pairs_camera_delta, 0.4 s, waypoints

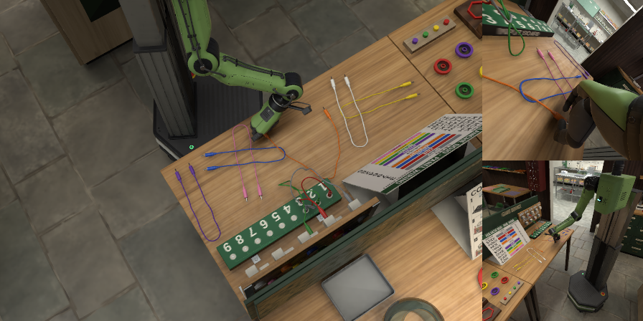R 76 -91 1837, -2 29 96, -76 61 -20, 9, tips 17 30 107, 18 64 108, 6 44 74, -10 41 66. Base. Camera 2512, -6 -36 -93

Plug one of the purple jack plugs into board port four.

position x=+2 y=+5 z=+16 rotation rx=+0.0 ry=+0.1 rz=+0.1 grip=-1 thumb thumb_x=+0 thumb_y=+0 thumb_z=+0 index index_x=+0 index_y=+0 index_z=+0 middle middle_x=+0 middle_y=+0 middle_z=+0 ring ring_x=+0 ring_y=+0 ring_z=-1 | base forward=+0 left=+0 turn_left=+0.0
